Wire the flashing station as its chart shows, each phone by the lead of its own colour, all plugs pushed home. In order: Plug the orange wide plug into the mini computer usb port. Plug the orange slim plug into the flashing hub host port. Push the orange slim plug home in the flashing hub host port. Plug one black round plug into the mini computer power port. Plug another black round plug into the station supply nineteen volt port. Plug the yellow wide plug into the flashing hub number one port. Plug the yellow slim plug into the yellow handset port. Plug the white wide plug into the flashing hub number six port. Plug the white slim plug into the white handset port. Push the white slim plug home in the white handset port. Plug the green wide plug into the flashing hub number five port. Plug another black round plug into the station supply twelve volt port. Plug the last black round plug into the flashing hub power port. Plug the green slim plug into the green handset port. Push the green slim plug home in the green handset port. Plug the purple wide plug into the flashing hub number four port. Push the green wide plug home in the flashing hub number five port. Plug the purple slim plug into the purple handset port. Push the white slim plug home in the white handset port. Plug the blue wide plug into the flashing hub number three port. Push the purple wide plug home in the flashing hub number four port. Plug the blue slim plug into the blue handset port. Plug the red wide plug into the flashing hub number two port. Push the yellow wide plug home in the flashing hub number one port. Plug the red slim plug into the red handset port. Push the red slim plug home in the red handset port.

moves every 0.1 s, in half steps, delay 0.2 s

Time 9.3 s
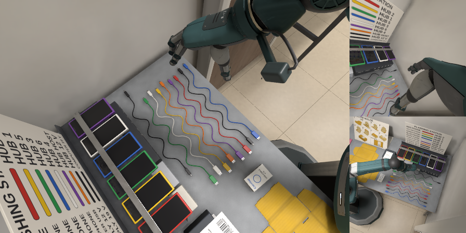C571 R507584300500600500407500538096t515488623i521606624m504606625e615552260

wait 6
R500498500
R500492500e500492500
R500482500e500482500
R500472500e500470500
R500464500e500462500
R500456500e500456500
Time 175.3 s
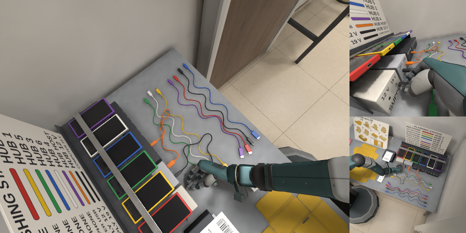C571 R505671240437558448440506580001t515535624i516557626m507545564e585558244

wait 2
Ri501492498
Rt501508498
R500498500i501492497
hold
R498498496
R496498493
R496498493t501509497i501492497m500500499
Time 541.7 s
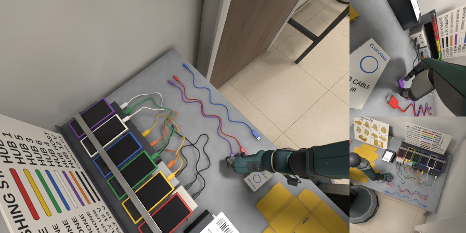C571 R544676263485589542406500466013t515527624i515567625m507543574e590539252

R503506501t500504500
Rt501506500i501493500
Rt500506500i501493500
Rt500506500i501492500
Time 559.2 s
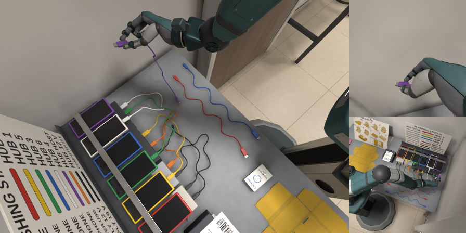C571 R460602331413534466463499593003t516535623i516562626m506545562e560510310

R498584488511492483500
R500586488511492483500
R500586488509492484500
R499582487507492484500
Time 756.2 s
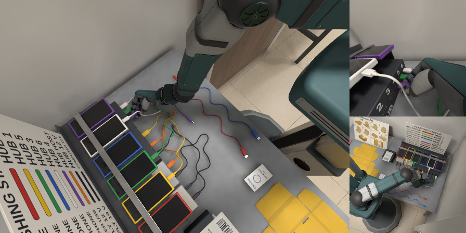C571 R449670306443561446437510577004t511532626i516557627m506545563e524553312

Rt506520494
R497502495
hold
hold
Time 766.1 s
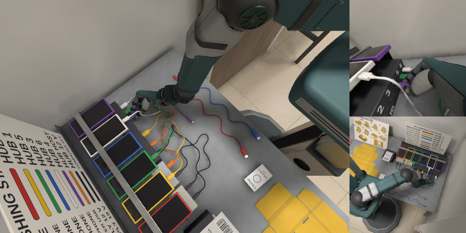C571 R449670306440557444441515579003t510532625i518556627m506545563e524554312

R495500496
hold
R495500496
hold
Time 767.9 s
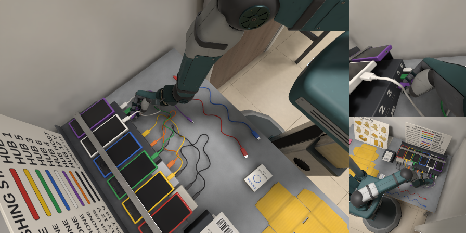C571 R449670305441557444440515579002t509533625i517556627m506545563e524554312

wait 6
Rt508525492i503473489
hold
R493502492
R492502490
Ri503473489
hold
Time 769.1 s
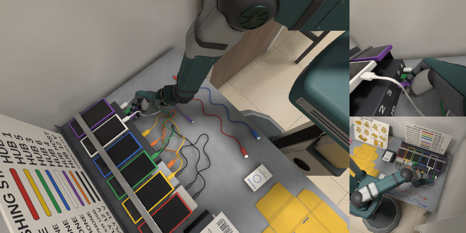C571 R449670305441557444440515579002t509533625i517557627m506545563e524554312

hold
R492500490
hold
hold
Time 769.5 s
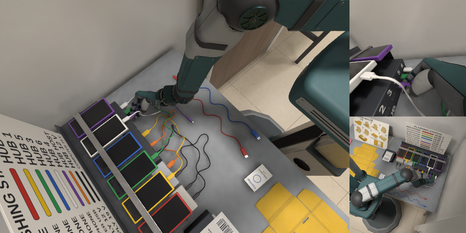C571 R449670305441557444440515579002t508534625i517557627m506545563e524554312

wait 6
R492502493
hold
hold
R492500493
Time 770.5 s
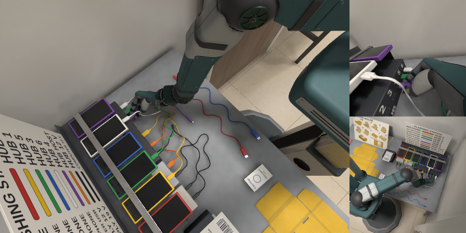C571 R448670305441557444440515579002t508534625i517557627m506545563e524554312

hold
hold
hold
hold
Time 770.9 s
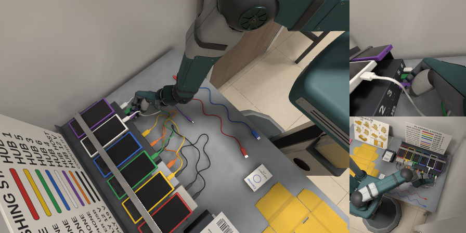C571 R448670305441557444440515579002t508534625i517557627m506545563e524554312

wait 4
R492502493
hold
hold
R492502493
hold
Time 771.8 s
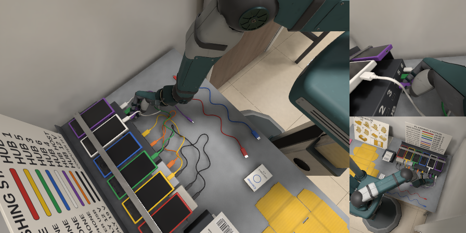C571 R448670305441557444440515579002t508534625i517557627m506545563e524554312

R493502492
R493502492
hold
hold
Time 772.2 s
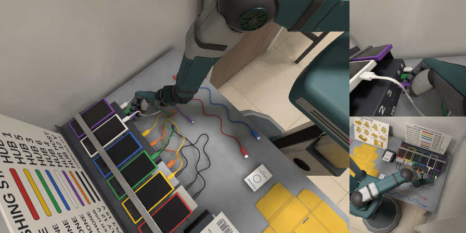C571 R448671305441557444440515579002t508534625i517557627m506545563e524555312

hold
hold
hold
hold
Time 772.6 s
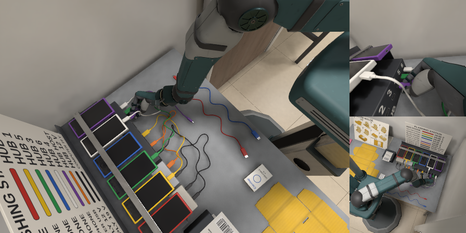C571 R448671305441557444440515579002t508534625i517557627m506545563e524555312

hold
R494500494499500498500
R494500494496502497500t509523492i504474490
R497500495495502498500
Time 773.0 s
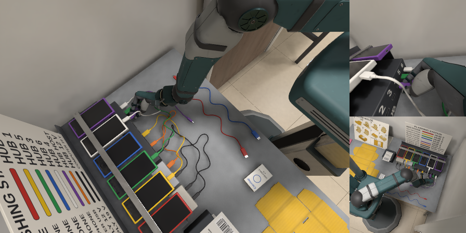C571 R448671305441557444440515579002t508534625i517557627m506545563e524555312

R497500495495502498500i504475490
R497500495495502496500t509523493
R497500495495502496500
R497500495495502496500
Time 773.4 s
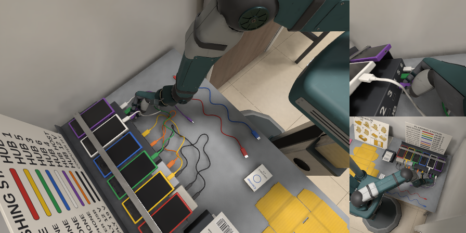C571 R448671305441557443442519579002t508533625i516556627m506545563e524554312

R496500493495502496500
R496500493496502497500
hold
hold
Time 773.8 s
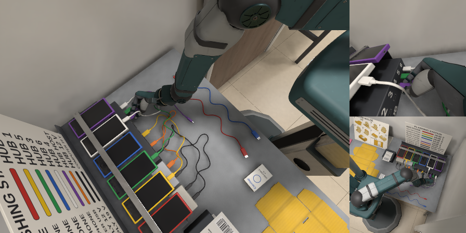C571 R448671305441557443444523580002t508533625i516556627m506545563e524553312

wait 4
Rt509525492i505475490
R494500494497500499500
R493500492
R493500492497502499500
R493502492497502499500
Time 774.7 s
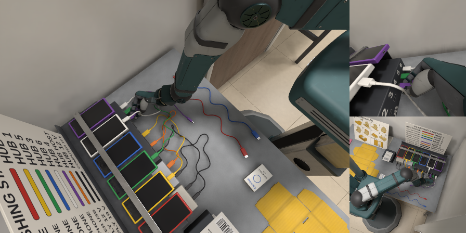C571 R448670305441556442445524580002t507533625i516556627m506545563e524553312

R492500490496500497500
R492500490
R492500490497500499500
hold
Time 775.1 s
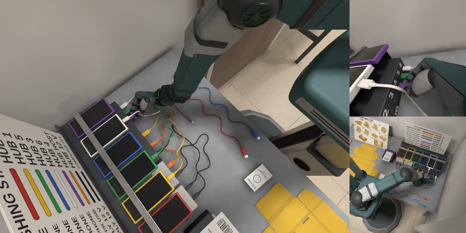C571 R448670305441556442447527580002t506533625i516556627m506545563e524553312

hold
hold
hold
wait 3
R493500492502498504500t510522493i504476491
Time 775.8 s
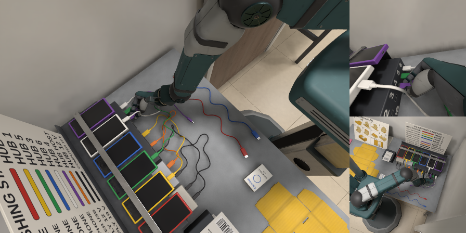C571 R448670305441556442447528580002t506533625i516556627m506545563e524552312

R494500494505496504500t510521494i504478492
R497502495506494506500t510519495i504479493
R497502495506494506500i502480493
R500502496506494506500t509518495i503481493
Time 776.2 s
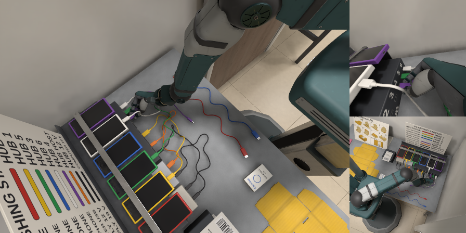C571 R448670305441556442445525580002t507533625i516556627m506545563e524553312

R500502496507496505500
R500502496507494505500t508518495i503482494
R500500496506496506500
hold
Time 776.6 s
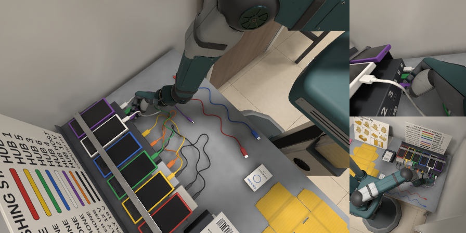C571 R448670305440557443442519579003t508532625i516556627m506545563e524554312

R498502496501498502500t507518495
hold
Ri503483494
R498500496
hold
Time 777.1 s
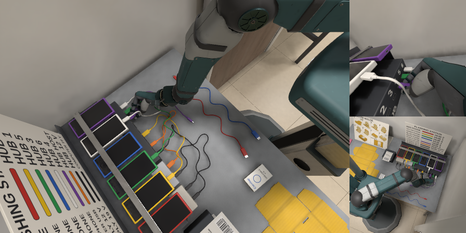C571 R448671305440557443441516579003t509532625i516556627m506545563e524555312

hold
R500500496t506513497i502488496m500500502
Rt506504498i500499498m500499504
R500500496t506498499i499509499m500499510
Rt506497499i499507498m500499506
Ri499507499m500500505
Rt502498500i499506499m500500505
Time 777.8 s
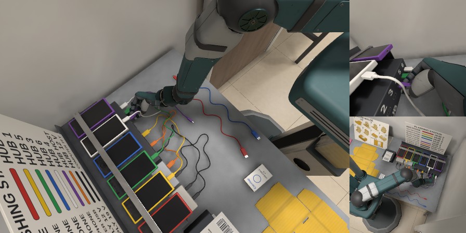C571 R448670304440557443440516579005t512531625i516559626m506544567e524554312

Rt500499500i499506500
Ri499507500m499501506
Rt499500500i499507501
Ri499507502
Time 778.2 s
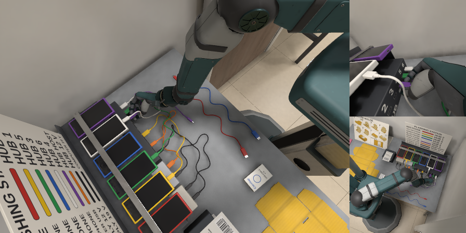C571 R448670304440557443440516579008t516529624i516561624m507543574e524554311

Ri499507502
hold
Ri498507502
R499500498501498502500m500500499
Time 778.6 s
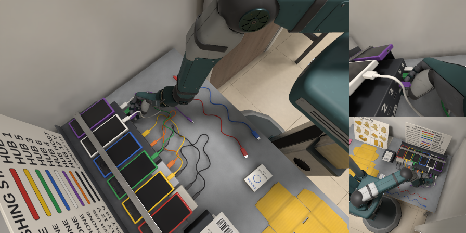C571 R449670304440557443440516579009t515529624i516563624m506544577e524554311

R502500499504498503500i498508502
R503500501504498503500
R504500503504498503500m500499499
R506500503504498503500
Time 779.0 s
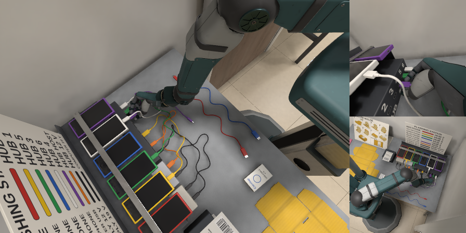C571 R449670304440557444440514578010t515529624i515564625m506544576e524554311

R507502505504498503500i499505501m501499498
R505502504i499504501
Ri499503500m500500499
Ri499502500
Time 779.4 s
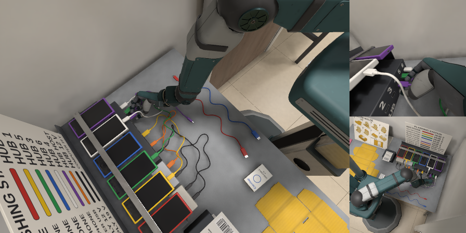C571 R450670305440557444438511578011t515529624i515567626m506543575e524554312

hold
Ri499501500
Ri500501500
hold
Ri500501500
Ri499500500
Ri499500500
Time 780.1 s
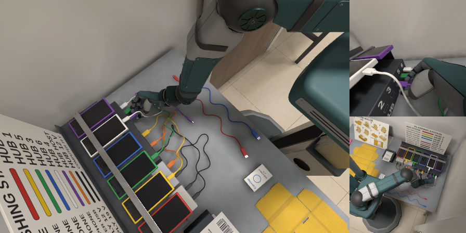C571 R450670305440557445438510578010t515529624i515566626m506543574e524555312

hold
hold
R504500503i500499500
R507500505499502503500
R508500507
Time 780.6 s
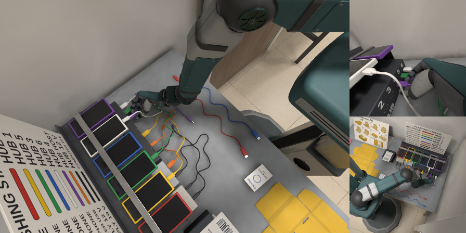C571 R450670305440557445438510578010t515529624i515565626m506543574e524555312

R511502508
R511502508i500499500
R508502507501502502500
R506502506
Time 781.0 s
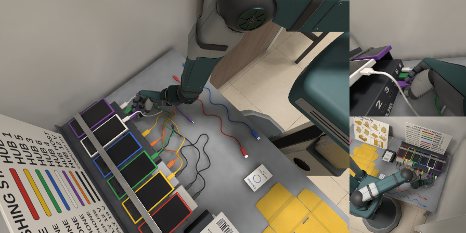C571 R452670306438556445439510579010t515529624i515565626m506543574e524555313

R505502504
R504502503501500502500
Ri500499499
hold
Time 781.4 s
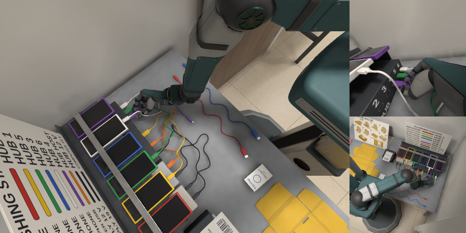C571 R453671307438556445439509579010t515529624i515564626m506543574e524555313

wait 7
Ri499501500
Ri499501501
hold
hold
Ri500499500
hold
hold
